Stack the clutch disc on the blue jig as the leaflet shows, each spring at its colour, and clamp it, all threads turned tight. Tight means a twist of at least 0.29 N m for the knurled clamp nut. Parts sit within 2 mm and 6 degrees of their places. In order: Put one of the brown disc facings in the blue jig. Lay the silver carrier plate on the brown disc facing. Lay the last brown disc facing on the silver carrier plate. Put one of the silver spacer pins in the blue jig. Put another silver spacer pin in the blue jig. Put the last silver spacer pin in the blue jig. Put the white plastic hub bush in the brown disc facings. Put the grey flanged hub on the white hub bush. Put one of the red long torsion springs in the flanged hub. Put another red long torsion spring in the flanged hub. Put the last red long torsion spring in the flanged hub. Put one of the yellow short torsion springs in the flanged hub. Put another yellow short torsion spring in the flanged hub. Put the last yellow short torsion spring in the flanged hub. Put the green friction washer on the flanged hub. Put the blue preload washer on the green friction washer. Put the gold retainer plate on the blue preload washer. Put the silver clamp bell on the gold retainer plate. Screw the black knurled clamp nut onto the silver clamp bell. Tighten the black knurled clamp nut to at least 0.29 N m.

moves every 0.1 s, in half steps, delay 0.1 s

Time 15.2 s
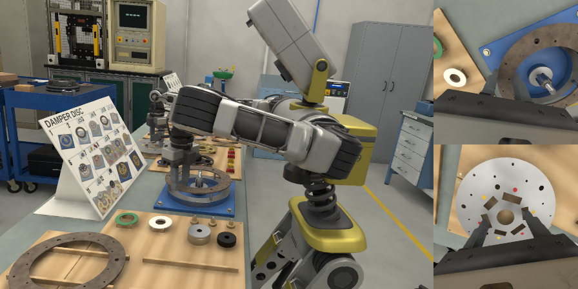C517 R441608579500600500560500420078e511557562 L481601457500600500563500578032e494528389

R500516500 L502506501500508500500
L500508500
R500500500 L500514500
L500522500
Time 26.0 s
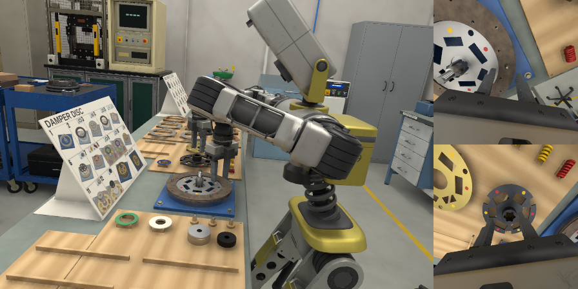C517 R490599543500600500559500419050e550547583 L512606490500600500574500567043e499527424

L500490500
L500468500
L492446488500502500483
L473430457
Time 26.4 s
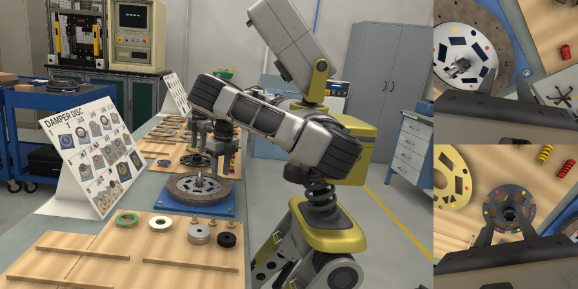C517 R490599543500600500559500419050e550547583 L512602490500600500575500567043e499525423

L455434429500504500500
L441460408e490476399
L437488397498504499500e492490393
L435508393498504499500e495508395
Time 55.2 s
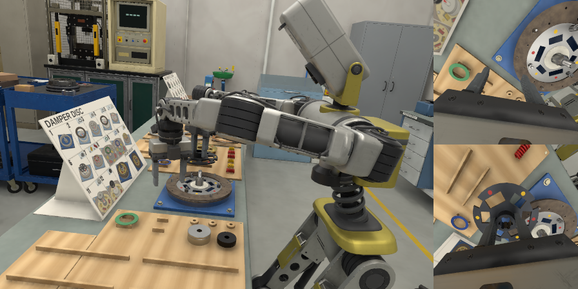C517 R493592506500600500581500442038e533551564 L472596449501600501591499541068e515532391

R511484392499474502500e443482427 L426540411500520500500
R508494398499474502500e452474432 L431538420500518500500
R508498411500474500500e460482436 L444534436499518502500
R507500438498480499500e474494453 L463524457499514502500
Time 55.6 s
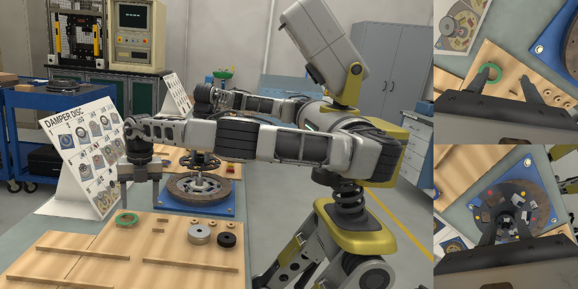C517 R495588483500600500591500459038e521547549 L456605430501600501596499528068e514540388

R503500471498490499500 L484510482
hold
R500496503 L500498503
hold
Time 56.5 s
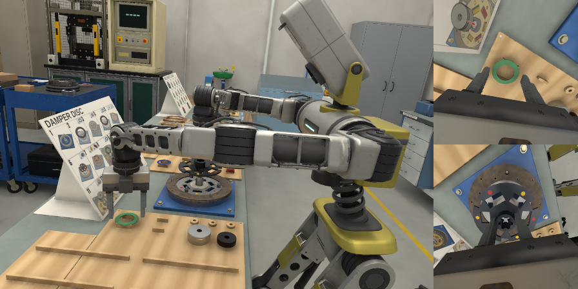C517 R495589475500600500595500468038e517546543 L451608424500600500598500522068e513543390

R502532501
R502530501
R500526500
R501522498
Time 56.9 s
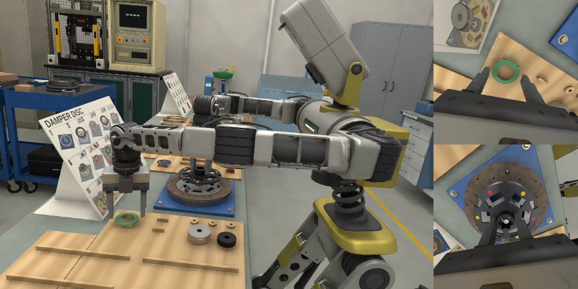C517 R495596475501600500595499468038e518549543 L451608424500600500598500522068e513543390

R500518500
R500518500
R500520500
R500518500
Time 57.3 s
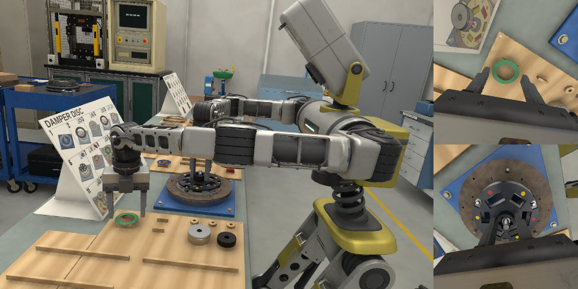C517 R495601475501600500595499468038e518552543 L451608424500600500598500522068e513543390

R500510500
hold
hold
R500502500500500500510
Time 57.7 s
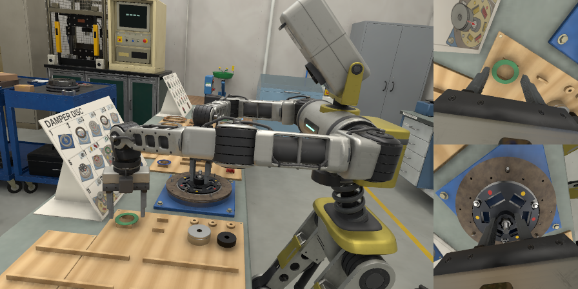C517 R495603475500600500595500468038e518553544 L451608424500600500598500522068e513543390

R500502500500500500507
hold
hold
R503496500
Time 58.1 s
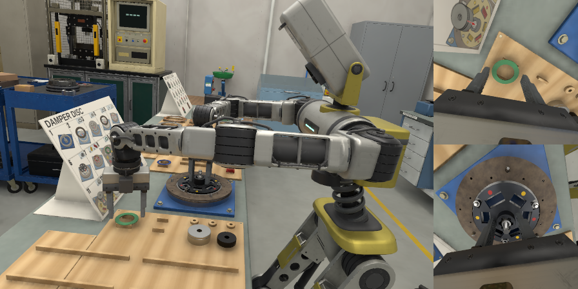C517 R495603475500600500595500468045e518553544 L451608424500600500598500522068e513543390

R501474498
R500450500
R500440500
R502444507
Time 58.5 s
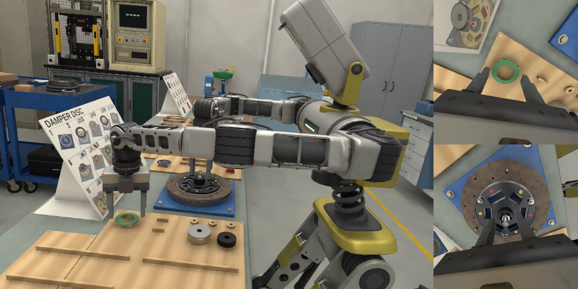C517 R495596475500600500595500468045e518551543 L451608424500600500598500522068e513543390

R512472546500496500500
R524500587500494500500
R532516609500492500500
R534518613500492500500
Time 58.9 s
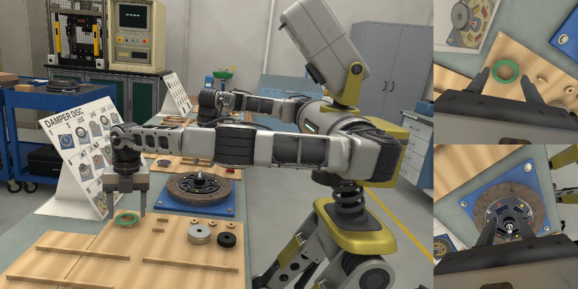C517 R499592488500600500596500471045e523548552 L451608424500600500598500522068e513543390

R534518613501492498500
R534518613501492498500
R532518612501492498500
R532516612500492500500
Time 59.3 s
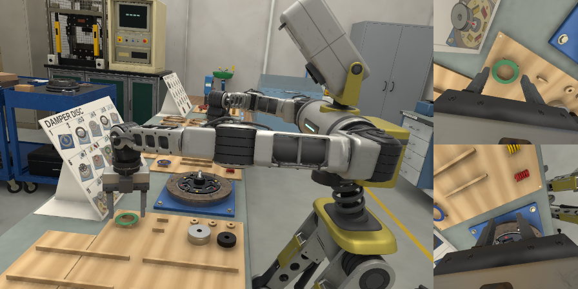C517 R507596512500600500597500477045e542550571 L451608424500600500598500522068e513543390

R534516613500492500500
R534518613501492498500
R532518612501492498500
R532518612500494500500
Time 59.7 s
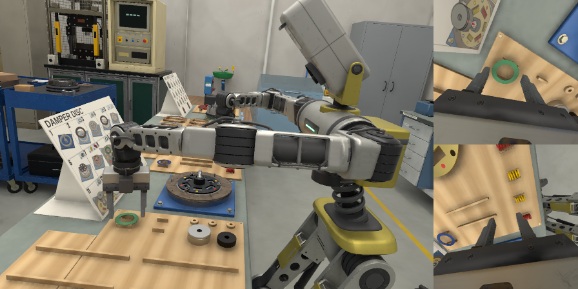C517 R514600537500600500599500483045e566548582 L451608424500600500598500522068e513543390

R534518613502494501500
R534518613503492500500
R532516612501492498500e571490499
R532516609500492500500
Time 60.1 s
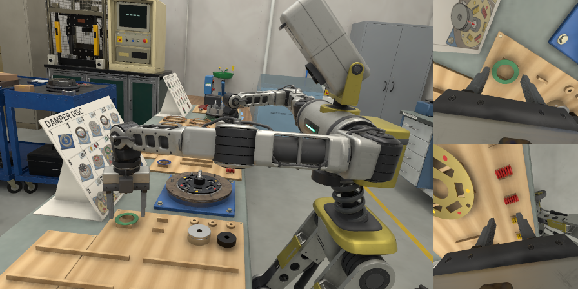C517 R521604562500600500599500488045e587543585 L451608424500600500598500522068e513543390

R529518594500492500500
R524516572501492498500
R511510540
R504502514502498501500
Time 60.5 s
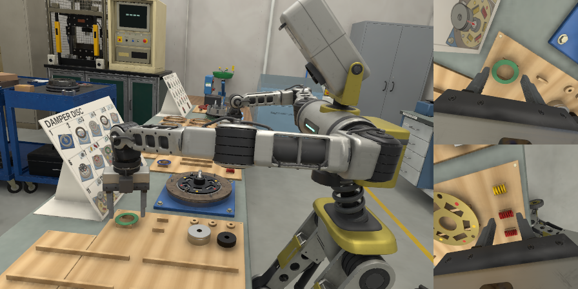C517 R527607580500600500600499493045e598542583 L451608424500600500598500522068e513543390

hold
R498500499
hold
hold
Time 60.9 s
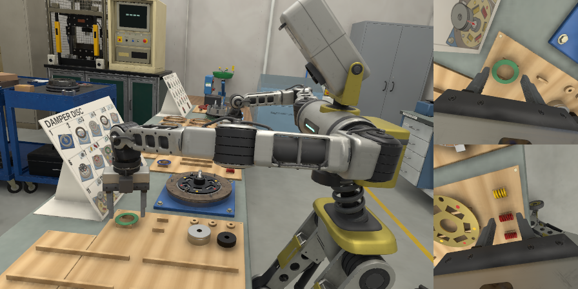C517 R527607580500600500600500494045e599542583 L451608424500600500598500522068e513543390

hold
hold
hold
R498500499
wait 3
R502510501
R503520500
R503524500
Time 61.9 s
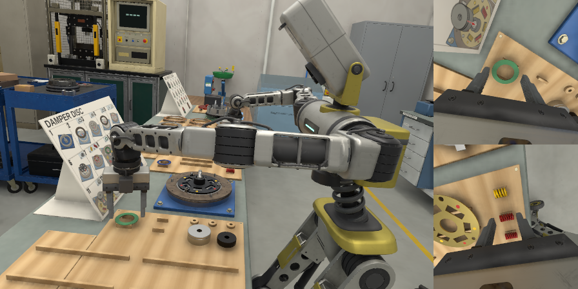C517 R527608580500600500600500494045e598542583 L451608424500600500598500522068e513543390

R500522500
R500514500
hold
hold
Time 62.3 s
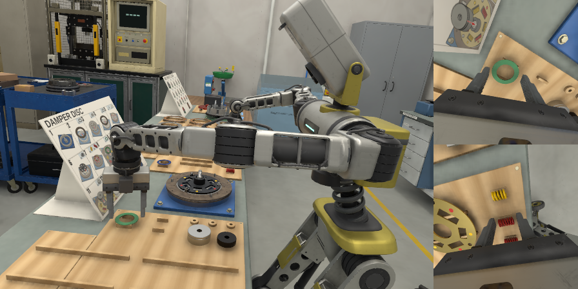C517 R527612580500600500600500494045e598541583 L451608424500600500598500522068e513543390

hold
R500500500500500500479
hold
hold
hold
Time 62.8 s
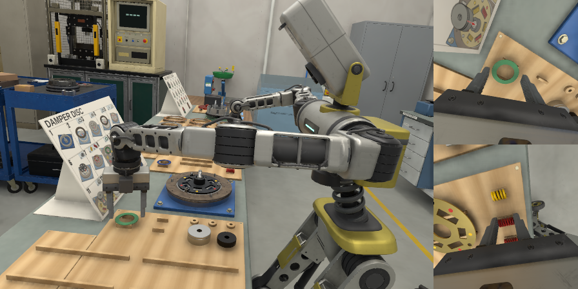C517 R527612580500600500600500494033e598541583 L451608424500600500598500522068e513543390

R500488500
R500468500
R491456477500506500500
R475460433498520499500
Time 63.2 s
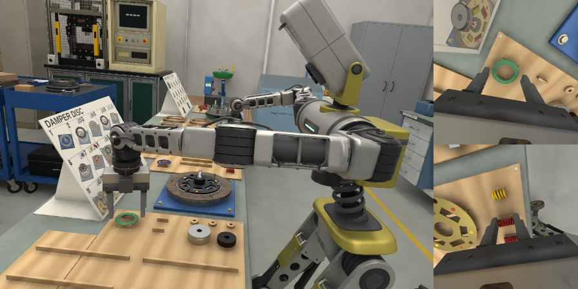C517 R527609580500600500600500494033e598541583 L451608424500600500598500522068e513543390

R460470400500528500500
R458478388500530500500
R459482386500530500500
R457482385500530500500
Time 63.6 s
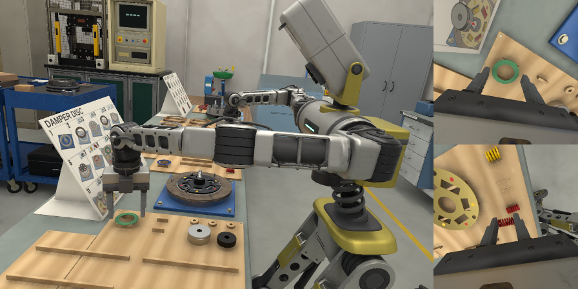C517 R520602562500600500597500476033e588543584 L451608424500600500598500522068e513543390

R457480385500530500500
R457480385497530500500e392516481
R457480385497530500500e388508470
R457480385500532500500e383506456
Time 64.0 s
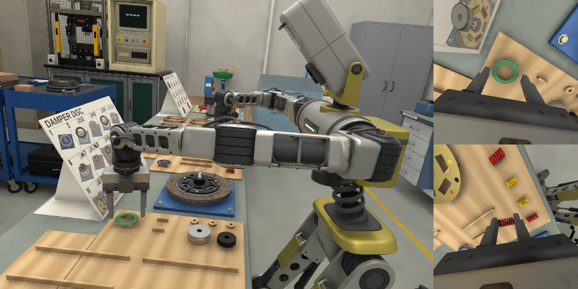C517 R511598536500600500590500455033e566548582 L451608424500600500598500522068e513543390

R457482385500532500500e385506445
R457482385499530502500e393504435
R459480386499530502500e399496425
R457480385499530502500
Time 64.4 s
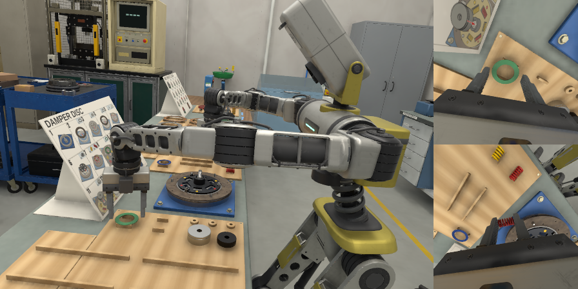C517 R501594511500600500577500436033e541549571 L451608424500600500598500522068e513543390

R457482385500530500500
R457484385500530500500
R460498392499530502500
R465520401499530502500
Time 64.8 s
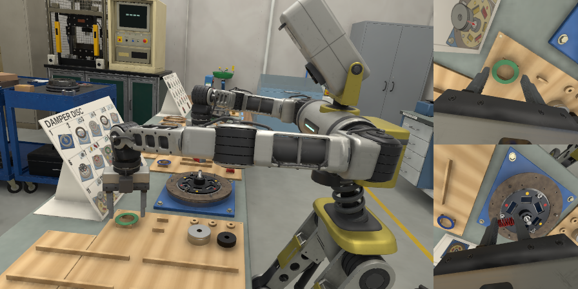C517 R492590486501600501561500420033e522547550 L451608424500600500598500522068e513543390

R474542427499526502500
R486556463499516502500
R494548492
R499526502
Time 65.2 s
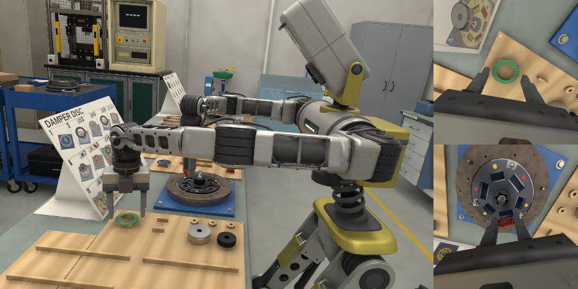C517 R486597470500600500545500411033e515550536 L451608424500600500598500522068e513543390

hold
hold
hold
R500508503500502500500
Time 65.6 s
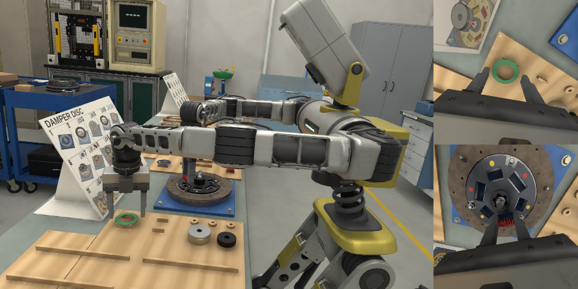C517 R486600471500600500545500411033e515552537 L451608424500600500598500522068e513543390

R502518501
R502520501
R500516500
hold
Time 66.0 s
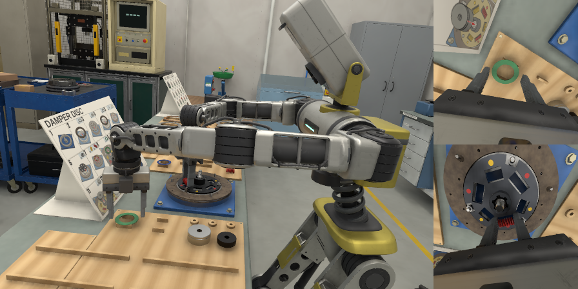C517 R486604471500600500544500410033e515553537 L451608424500600500598500522068e513543390

hold
R500500500
hold
R500500500500500500510
R500500500500500500504
hold
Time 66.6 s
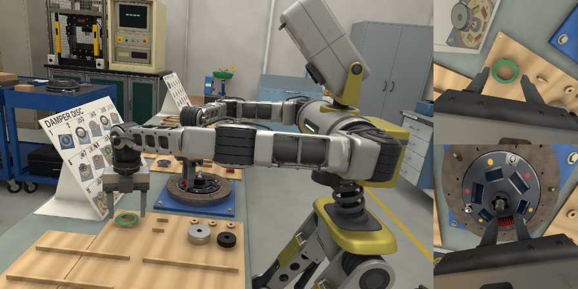C517 R486604471500600500544500410033e515554537 L451608424500600500598500522068e513543390

hold
R500496500
R500474500
R502448504500498500509
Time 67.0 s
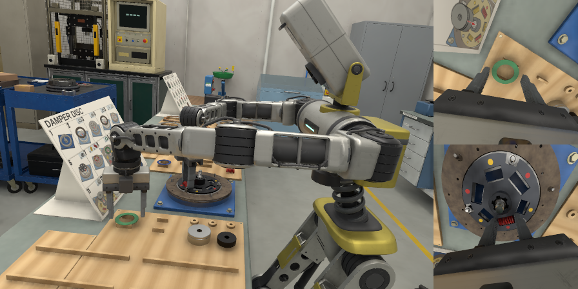C517 R486604471500600500544500410037e515554537 L451608424500600500598500522068e513543390

R511430522500486500500
R519428546500476500500
R530454577500470500500
R540488600501468498500
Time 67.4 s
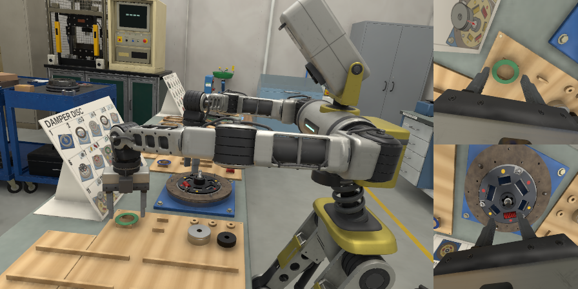C517 R489591476500600500552500415046e517548541 L451608424500600500598500522068e513543390

R545510609501470498500
R545518609500470500500
R545522609500468500500
R545524609501468498500
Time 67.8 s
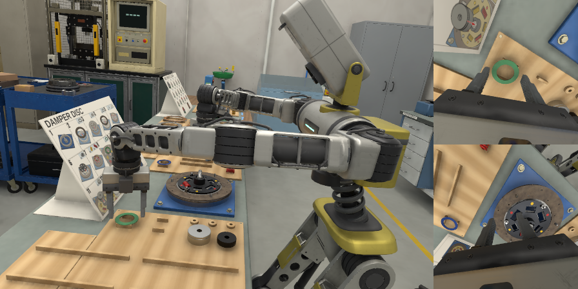C517 R498591498499600500571500429046e530549562 L451608424500600500598500522068e513543390

R545524609501470498500
R545524609501470498500
R545524609501468498500
R543524608501468498500
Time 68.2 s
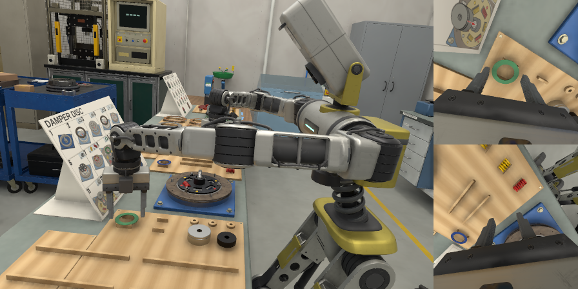C517 R508596522500600500585500448046e553549578 L451608424500600500598500522068e513543390

R543524608500470500500
R543524608500470500500
R546522608501468498500
R544522604501468498500
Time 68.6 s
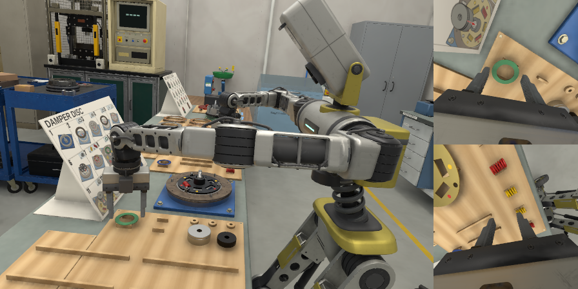C517 R517601546500600500595500469046e578546584 L451608424500600500598500522068e513543390

R537524590500468500500e572490497
R528524570500470500500e551496495
R514514537500482500500
R505506512
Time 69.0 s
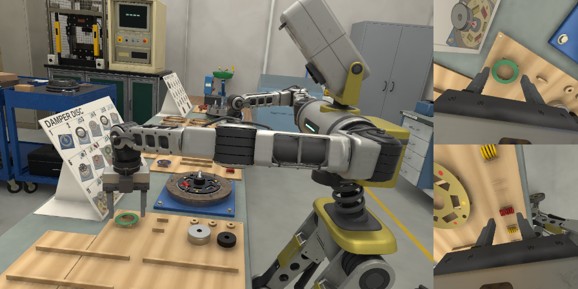C517 R525606565500600499600500492046e595543584 L451608424500600500598500522068e513543390

hold
hold
hold
R500510497
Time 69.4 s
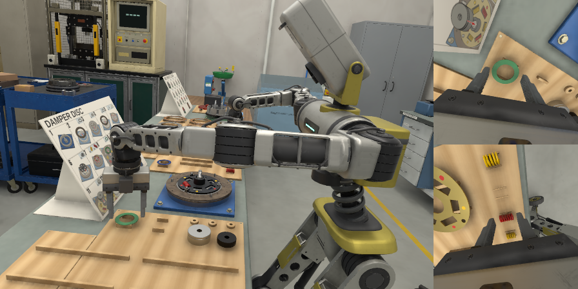C517 R526607567500600500600500494046e596542584 L451608424500600500598500522068e513543390

R501520496
R501524498
R500522500
R500514500
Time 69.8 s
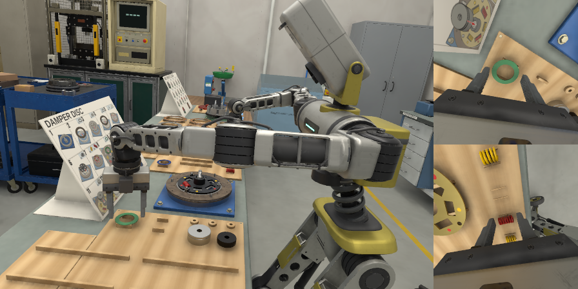C517 R526611566500600500600500494046e595542584 L451608424500600500598500522068e513543390

R500506500
hold
hold
R500500500500500500478
hold
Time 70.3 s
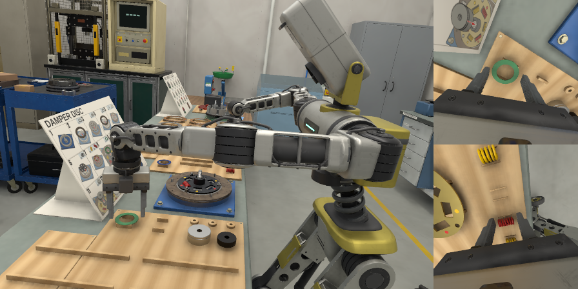C517 R526612566500600500600500494046e595542584 L451608424500600500598500522068e513543390

hold
hold
R500496500
R500478500
R498458493500498500500
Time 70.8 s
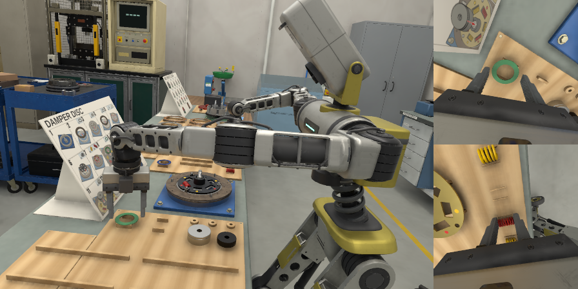C517 R526612566500600500600500494033e595542584 L451608424500600500598500522068e513543390

R490458456500486500500
R480468417501472498500
R475476394501468498500
R473478388500466500500
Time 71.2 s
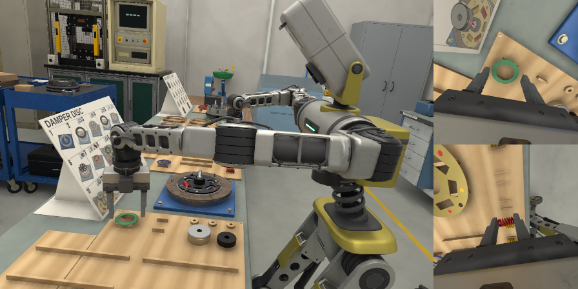C517 R524604557500600500600500505033e590543584 L451608424500600500598500522068e513543390

R473480388499466502500
R473480388497466500500
R473480388498466499500
R473480388500468500500e378514459
